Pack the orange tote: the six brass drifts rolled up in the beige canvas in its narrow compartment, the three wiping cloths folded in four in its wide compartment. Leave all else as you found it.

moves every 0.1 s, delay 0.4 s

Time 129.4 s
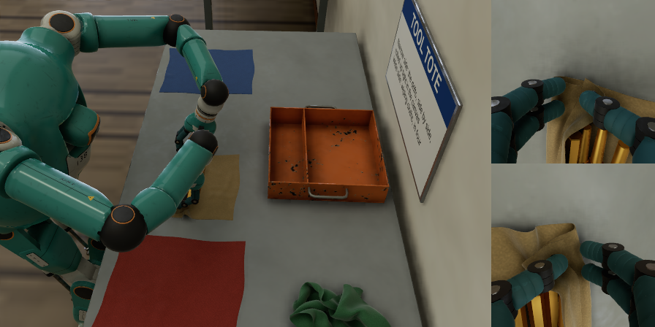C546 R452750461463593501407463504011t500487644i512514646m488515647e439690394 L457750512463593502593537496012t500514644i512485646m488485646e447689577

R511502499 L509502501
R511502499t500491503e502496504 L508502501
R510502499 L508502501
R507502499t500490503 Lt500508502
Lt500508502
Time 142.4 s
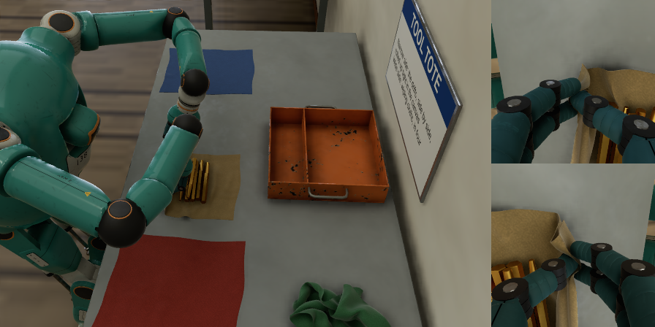C546 R446742464469595501405469504000t500496646i512506647m488506648e440685393 L448742510470595501595530496000t500506646i512498647m488498647e446685580

hold
hold
hold
hold
hold
hold
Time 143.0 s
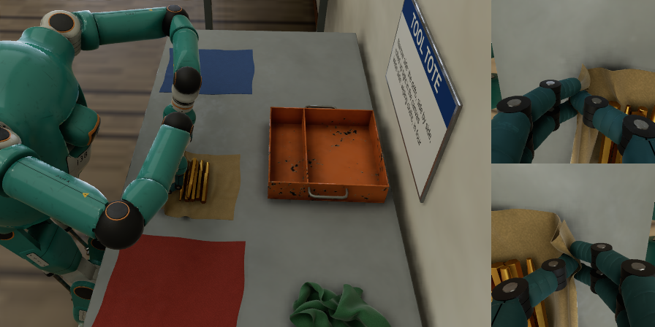C546 R445741464474597501403474504000t500496646i512506647m488506648e439684391 L447742510474597500596526496000t500506646i512499647m488498647e446684582

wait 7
R500502500500500497500 L499502500500500497500
R500504500500500494500 L499504500500500494500
R498506500499500491500 L497506500500500490500e499496504
R498508500499500488500e498496496 L496508500500500488500
R498508500500500487500 L496507500499500488500
R498506500500500489500 L497506500499499489500
R498506500500500493500 L498506500499499492500
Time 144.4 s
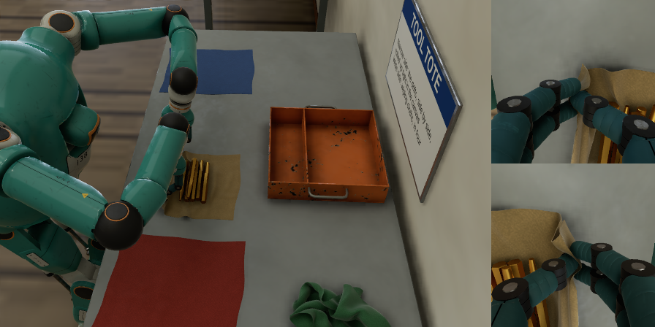C546 R445742464478598501402478504000t500496646i512506647m488506648e439684391 L447743510478598501597522495000t500506646i512499647m488498647e445684583

R499503500500500495500 L499504500500500495500
R500502500500500497500 L500502501500500497500
hold
hold
hold
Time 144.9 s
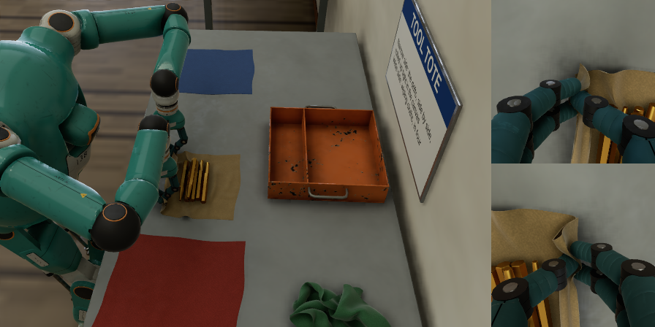C546 R444746464497600500400497504000t500497646i512506647m488506648e438683390 L446746510498600500600502496000t500506646i512499647m488498647e444683584

hold
B494500500
B480500500
L498499500 B465500500
B456500500
R496498500 B457500500
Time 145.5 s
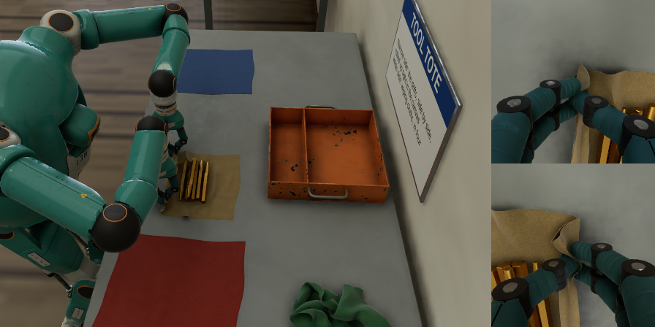C546 R444746464500600500400500504000t500497646i512506647m488506648e438683390 L446747510500600500600500496000t500506646i512499647m488498647e444683584

B468501500
B485501500
hold
hold
hold
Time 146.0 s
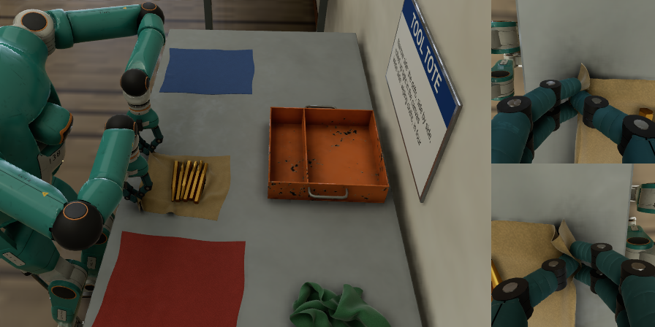C546 R425746465501600500400501504000t500497646i512506647m488506648e421683390 L426746511501600500600499496000t500506646i512499647m488498647e427683585

hold
hold
L500500500
hold
hold
